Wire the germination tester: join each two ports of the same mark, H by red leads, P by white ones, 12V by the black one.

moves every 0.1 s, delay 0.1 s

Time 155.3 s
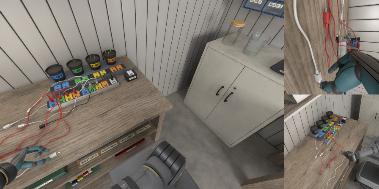C548 R404635290559573535449500586013t513521605i513558605m505536562e469588240 E470549

R502514502
R501510501
R500506501
hold
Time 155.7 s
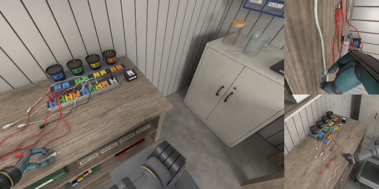C548 R404640290563568538449499586013t513521605i513558605m505536562e467593240 E470549

hold
R501500501
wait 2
Rt500504500i500497500
Rt500506500i500495500
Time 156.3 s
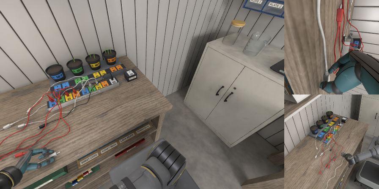C548 R404640290563568538449499586013t513521605i513558605m505536562e467593240 E470549

Rt500506500i500495500
Rt500506500i500495500
Rt500506500i500494500
Rt500506500i501494500
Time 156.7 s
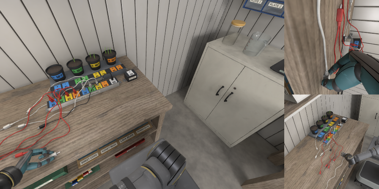C548 R404640290563568538449499586004t513528605i513552606m505536562e467593240 E470549

Rt500503500i501497500
Rt501509497i502492497m500500499
Rt502516493i503485493m500500497
Rt502521490i503480490
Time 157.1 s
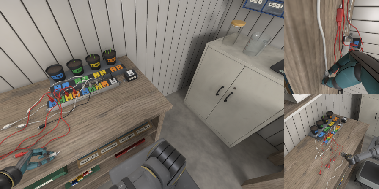C548 R404640290563568538449499586001t513530605i514550606m505536562e467593240 E470549

Rt502520491i503480491m500500497
Rt502520492m500500497e498494505
Rt504519492e497486511
Rt504520492m500500497e496479518
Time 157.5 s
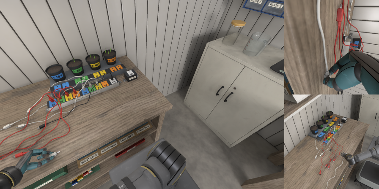C548 R404640290563568538449500586000t512531604i513550605m505536558e467593240 E470549

Re496477522
Re495478525
Rm500500498e495480526
Re494483527
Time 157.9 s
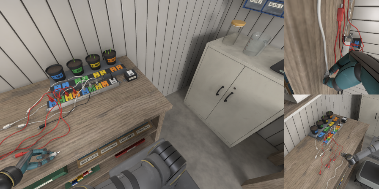C548 R405640290563568538449500586000t512531604i513550605m505537556e466586246 E470549

Re494485528
Rt504520492m500501498e494487529
Re494490529
Re493493529
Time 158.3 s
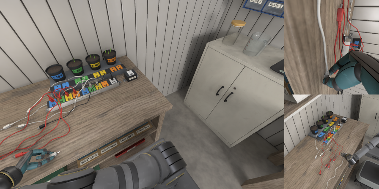C548 R404641290563568538449499586000t512531604i513550605m506537554e464581255 E470549

Re493496529
Re493498529
R500493500
R501486501499500501500
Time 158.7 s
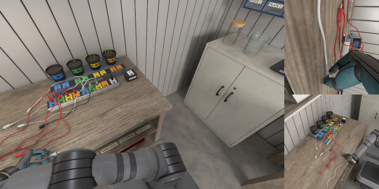C548 R404640290563568538449499586000t513531604i513550605m506538553e463579264 E470549

R506474505497500505500
R514463512494500509500
R527454524491500514500
R540450536488500518500
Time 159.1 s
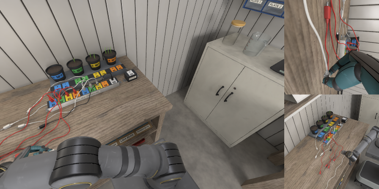C548 R406633292559573535449499586000t513531604i513550605m506538553e466573268 E470549

R550450546487501521500
R555453552486501522500
R555460557487501522500
R553468560487500522500
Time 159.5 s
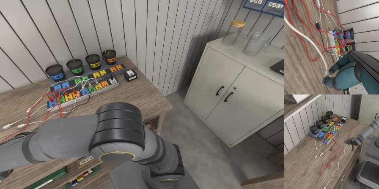C548 R420618305541588524449500586000t513531604i513550605m506538553e488554275 E470549

R550479563487501522500
R546487565486500522500
R541494568486500522500
R537497570486500523500
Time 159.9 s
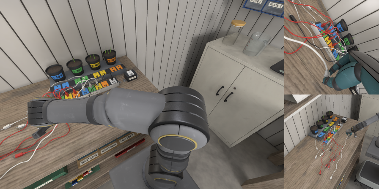C548 R435612324518598510449500586000t513531604i513550605m506538553e513547278 E470549

R531499572487501523500
R526499574487501523500
R521500575488501522500
R516500575488501522500
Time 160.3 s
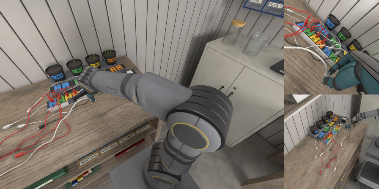C548 R444612345494600495449502586000t513531604i513550605m506538553e522547279 E470549

R511499574489501521500
R505498574490501521500
R500497575491501522500
R494498576490500523500
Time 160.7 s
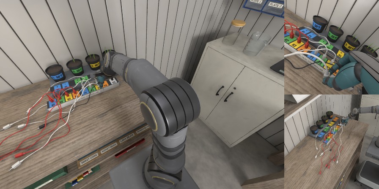C549 R447612367473594481450503587000t513531604i513550605m506538553e511548285 E470549

R490501572490500524500
R489508563489499524500
R491516547489500521500
R494524531491500517500
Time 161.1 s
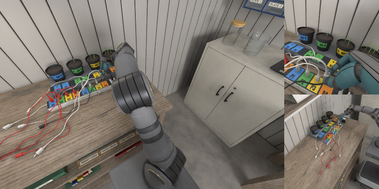C549 R444612389452583471450501587000t513531604i513550605m506538553e494557302 E470549

R496526517
R498523508
R499516503499500503500
hold
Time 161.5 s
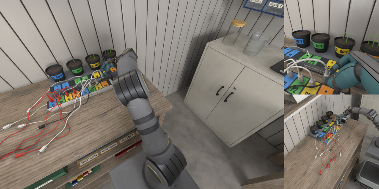C549 R442620394443575467450500587000t513531604i513550605m506538553e491565313 E470549

R500504500
hold
hold
hold
R500508499499500502500
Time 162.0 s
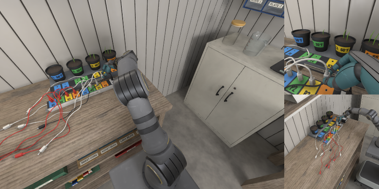C549 R442621394442574466450500587000t513531604i513550605m506538553e491565314 E470549

R500516499499500503500
R500518499499500503500
R500515499
R500511500
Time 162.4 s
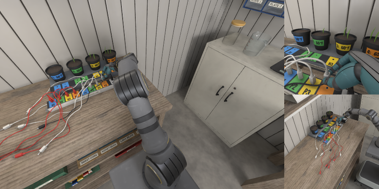C549 R442625394440573466450500587000t513531604i513550605m506538553e491566315 E470549

R500509500
hold
R501504500
hold
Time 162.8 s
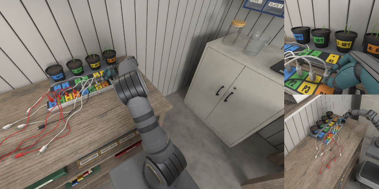C549 R442628394440572466450499587000t513531604i513550605m506538553e491567316 E470549

hold
hold
hold
hold
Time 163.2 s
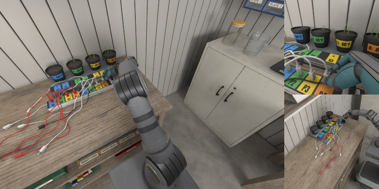C549 R442628394440572466450499587000t514531604i513550605m506538553e491567316 E470549

R500501500
hold
hold
R500503500t502524489i504477489
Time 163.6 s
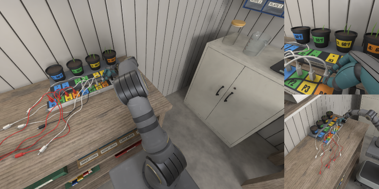C549 R442628394440572466450499587000t514531604i513550605m506538553e491567316 E470549

R501506500t504533481i507468481
R501508499t504534480i507467480
R501510499
R501511499
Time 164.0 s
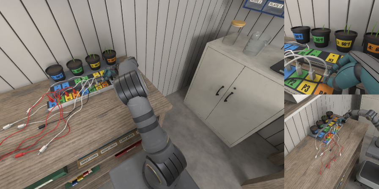C549 R442629394440572466450499587000t513532604i513549605m506538553e491567316 E470549

R501511499499500500500
R501512499
R500512499
R500512499
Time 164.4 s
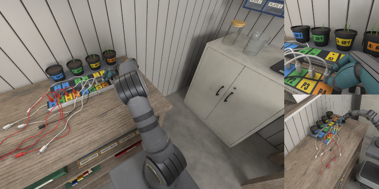C548 R442630394439572466450498587000t514532604i514550605m506538553e491568317 E470549

R500509499
R499505500
R499501500
hold
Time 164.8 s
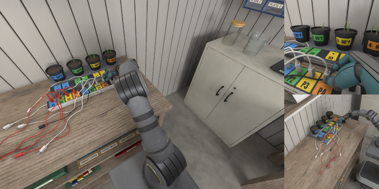C548 R442631394439572466450498587000t514532604i514550605m506538553e491568317 E470549

R499501500
hold
hold
hold
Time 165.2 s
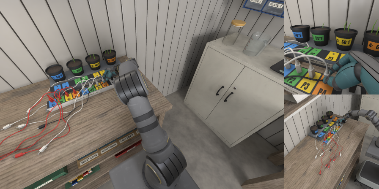C549 R442630394439572466450499587000t514532604i513550605m506538553e491568317 E470549

R500501500t504530483i507469482m500500501
R500499500501500498500t501516493i503482492m500498503
R499496499505500491500t499498499i500499499m500498506
R497493499510500483500t499491500i499506500m499499508
R496489499513500477500t500491500i500507500m499501507
